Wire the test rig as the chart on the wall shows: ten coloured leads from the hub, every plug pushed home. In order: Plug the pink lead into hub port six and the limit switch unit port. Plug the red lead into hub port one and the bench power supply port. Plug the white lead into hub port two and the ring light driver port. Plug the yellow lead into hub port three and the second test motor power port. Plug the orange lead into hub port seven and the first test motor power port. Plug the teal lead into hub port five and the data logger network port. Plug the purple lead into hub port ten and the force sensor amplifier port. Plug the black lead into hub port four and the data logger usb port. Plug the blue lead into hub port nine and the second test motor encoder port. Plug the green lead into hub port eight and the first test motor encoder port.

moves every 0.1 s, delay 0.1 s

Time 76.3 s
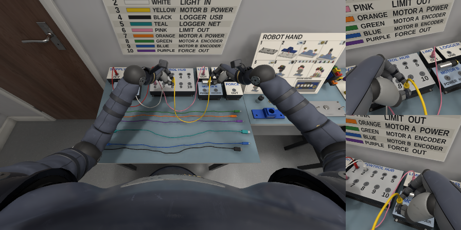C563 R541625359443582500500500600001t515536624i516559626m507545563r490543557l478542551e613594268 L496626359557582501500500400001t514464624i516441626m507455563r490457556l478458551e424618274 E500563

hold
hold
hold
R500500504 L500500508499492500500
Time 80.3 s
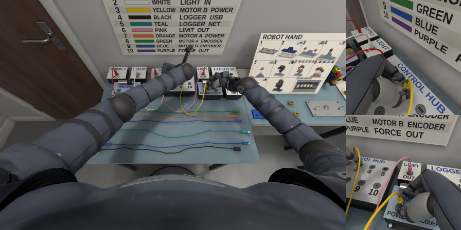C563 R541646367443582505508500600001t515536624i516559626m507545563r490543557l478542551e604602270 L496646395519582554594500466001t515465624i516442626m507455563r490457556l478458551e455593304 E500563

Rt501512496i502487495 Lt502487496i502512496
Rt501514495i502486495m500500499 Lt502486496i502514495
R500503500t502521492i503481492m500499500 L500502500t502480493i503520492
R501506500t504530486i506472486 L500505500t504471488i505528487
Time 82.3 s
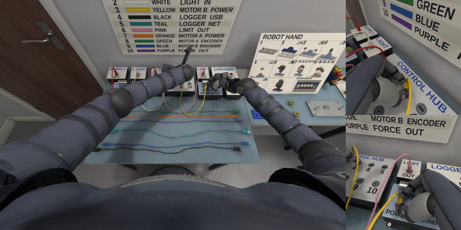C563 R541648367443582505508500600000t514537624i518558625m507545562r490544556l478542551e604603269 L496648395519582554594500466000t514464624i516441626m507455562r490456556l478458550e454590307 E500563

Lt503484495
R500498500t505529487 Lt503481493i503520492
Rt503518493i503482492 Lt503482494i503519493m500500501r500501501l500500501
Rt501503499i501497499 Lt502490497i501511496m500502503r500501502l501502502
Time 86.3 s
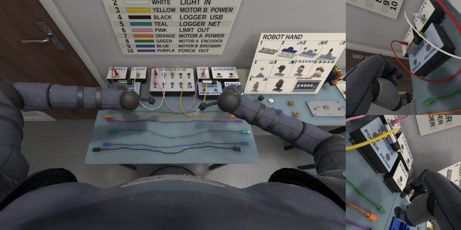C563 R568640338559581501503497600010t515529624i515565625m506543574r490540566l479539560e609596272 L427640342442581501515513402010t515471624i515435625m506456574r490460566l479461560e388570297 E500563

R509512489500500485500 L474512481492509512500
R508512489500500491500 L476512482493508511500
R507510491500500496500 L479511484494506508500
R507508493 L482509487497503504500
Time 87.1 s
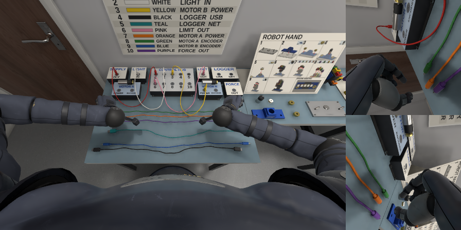C563 R573646332570571501502497600010t515529624i515565625m506543574r490540566l479539560e609598270 L413646331429571501501503400010t515471624i515435625m506456574r490460566l479461560e381569290 E500563

hold
Le496509491
Le493518482
Le493522478
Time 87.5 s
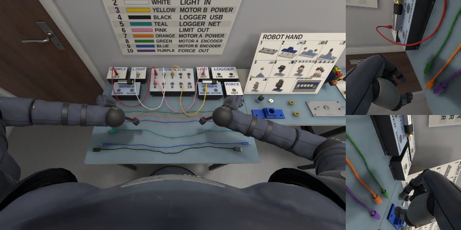C563 R573646332570571501502497600010t515529624i515565625m506543574r490540566l479539560e609598269 L413646331429571501501503400010t515471624i515435625m506456574r490460566l479461560e379573286 E500563

Le495522478
Le496521478
Le498521479
Le499522478
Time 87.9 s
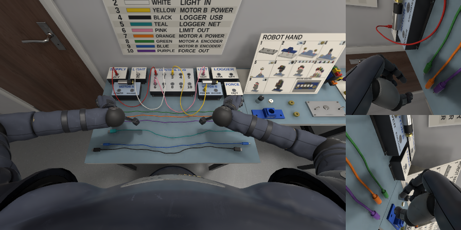C563 R573646332570571501502497600010t515529624i515565625m506543574r490540566l479539560e609598270 L413646331429571501502503400010t515471624i515435625m506456574r490460566l479461560e378582277 E500563

Le501522478
Le503522478
Le504522478
Le506522477
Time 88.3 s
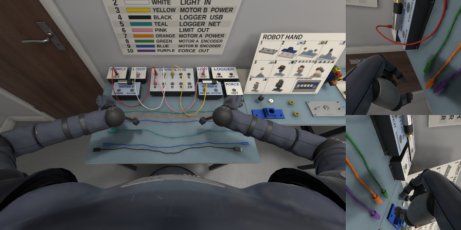C563 R573646332570571501502497600010t515529624i515565625m506543574r490540566l479539560e609598270 L413646331429571501502503400010t515471624i515435625m506456574r490460566l479461560e379591268 E500563

Le508522477
Le510523476
Le513523476
Le515524475
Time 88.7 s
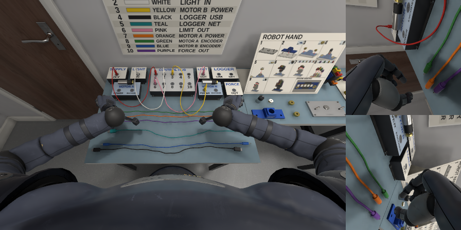C563 R573646332570571501502497600010t515529624i515565625m506543574r490540566l479539560e609598270 L413646331429571501502503400010t515471624i515435625m506456574r490460566l479461560e384601258 E500563

Le518524475
Le522524475
Le525524475
Le529523475
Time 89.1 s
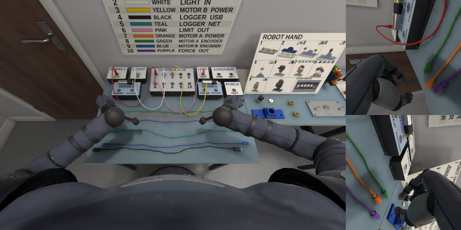C563 R573646332570571501502497600010t515529624i515565625m506543574r490540566l479539560e609598270 L413646331429571501502503400010t515471624i515435625m506456574r490460566l479461560e393612247 E500563

Le532522475
Le525515482
L500500500
R500500500
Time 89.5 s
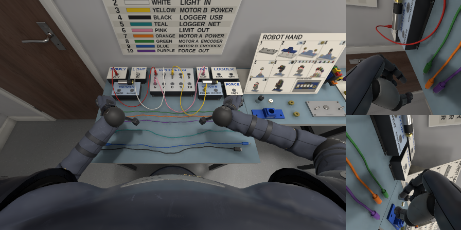C563 R573646332570571501502497600010t515529624i515565625m506543574r490540566l479539560e609598270 L413646331429571501501503400010t515471624i515435625m506456574r490460566l479461560e402618240 E500563

hold
hold
R500507500500499496500 L492509500500500503500
R499514500500499493500 L485519499500500506500
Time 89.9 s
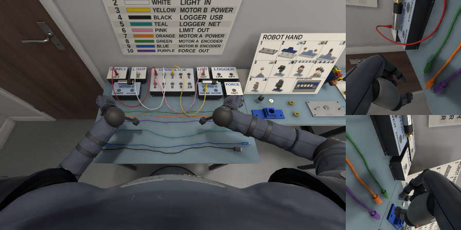C563 R574647332572570501502497600010t515529624i515565625m506543574r490540566l479539560e608598270 L411647332428569501502503400010t515471624i515435625m506456574r490460566l479461560e402618240 E500563

R498519499499499491500 L482527499500500507500
R497519499500499491500 L485529500500500507500
R498518499500498492500 L497525500500500507500
R499516499500499494500 L510517500500500507500
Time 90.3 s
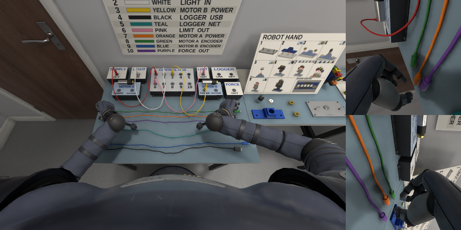C563 R573655332580560502499497600010t515529624i515565625m506543574r490540566l479539560e604603271 L406659331421561500501503400010t515471624i515435625m506456574r490460566l479461560e403618239 E500563

R500514500 L518508500
R501511500500500499500 L518503500500501502500
R500508500 L516500500
R499507500e499500502 L512500500500500501500
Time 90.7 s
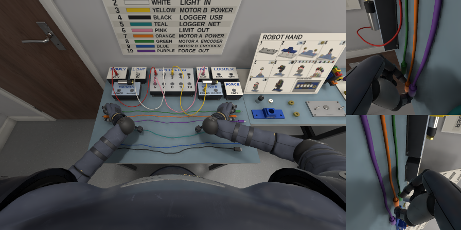C563 R573660332582557502499497600010t515529624i515565625m506543574r490540566l479539560e601605271 L413661331418558501501503400010t515471624i515435625m506456574r490460566l479461560e408621240 E500563

R500506500 L504502500
R501504500 L496504500
R500502500
Lt501500500
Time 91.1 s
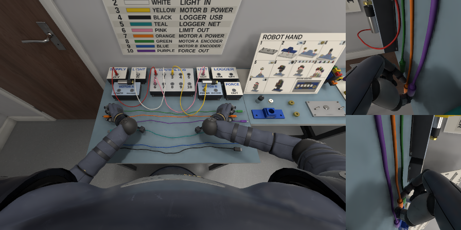C563 R573661332582557502499497600009t514530624i515565625m506543574r490540566l479539560e601605271 L413661332418557501501503400010t514471624i515435625m506456574r490460566l479461560e409621241 E500563

L499501500t502500500
Rt502499501
hold
Lt503500500
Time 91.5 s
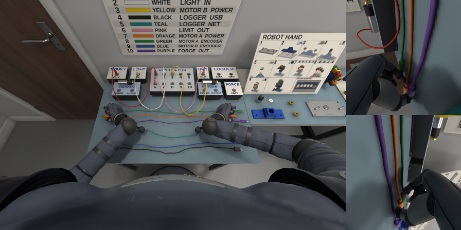C563 R573661332582557502499497600009t514530624i515565625m506543574r490540566l479539560e600605271 L413661332418557501501503400010t514471624i515435625m506456574r490460566l479461560e409621241 E500563

Rt503499500
Rt502505500i500495500 Lt502495500i501504500
Rt501505500
Ri500495500 Lt501495500i500504500
R500501500t501506500i500495500 Lt501495500i500504500
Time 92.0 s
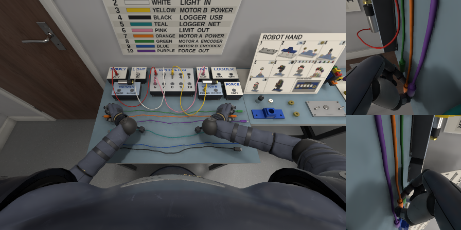C563 R573661332582557502499497600004t514533625i515561626m506543574r490540566l479539560e600605271 L413661332418557501501503400006t514468624i516438625m506456574r490460566l479461560e409621241 E500563

Rt501505500i501494500 Lt501496500i500505500
Rt501501500 Lt501495500i500505500
Rt502505498i501494498m500500499l500500499 Lt501499499i500502499
Rt502509497i502490496m500500497r500500497l501501498 Lt501494498i501506498m500500499r500500499l500500499
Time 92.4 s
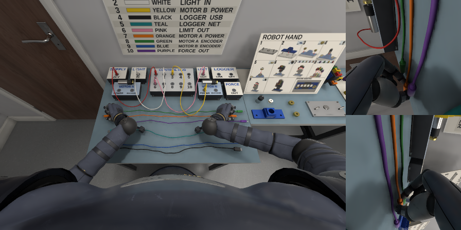C563 R573661332582557503499497600002t514534625i515559627m506543574r490540566l479539560e601605271 L413661332418557501501503400002t514465625i515440626m506456574r490460566l479461560e409621241 E500563

Rt502513496i502487495l501500497 Lt502490496i502510496m500500497r500500497l501500497
Rm500500497r500500497l501501497 Lt502489497i502512496
Rt502513496m500500497r500500497 Lm500500497r500500497
Rm500500497r500500497l501500498 Lm500500497r500500497l501500497
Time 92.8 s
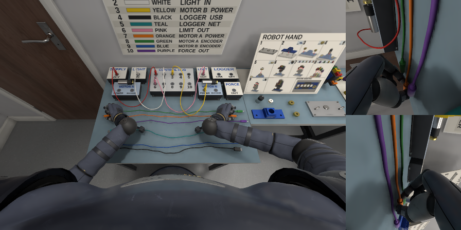C563 R573661332582557503499497600000t514536624i516558626m506544570r490540562l479540556e601605271 L413661332418557501501503400000t514464624i516441625m506456571r490460563l479461557e409621241 E500563

R500497500t502516494i503483493m500500497r500500497l500500498 L500498499t502486495i503516494m500500497
R499491500t502517494i503482493m500500497r500500497l500500498 L501491499t502485495i503517494m500500497r500500497
R499484499t502515495i503485494m500500497l500500498 L501483499t502487496i503514495m500500497r500500497l500500498
R499479497t502510497i502490497m500500497r500501497l500501498 L501479498t501492497i501509497m500500497l500500498
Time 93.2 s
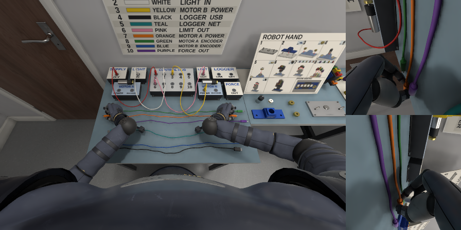C563 R573659332582558502499497600000t514536624i516558625m506544567r490540559l479540554e602604271 L413659331418557501501503400000t514464624i516441625m506456568r490460560l479461554e408621240 E500563

R499478491t501508498i501492498m500500497l500501498 L502478491t501494498i500507498m500500497r500499498l500499498
R498479482 L502479481m500500497
R499484469i501491497m500501498r499501499l500501499 L501484468l500499499e488494479
R499491457t502510497i502490497r499502499 L500491457t501492498r499499499l500499499e485491470
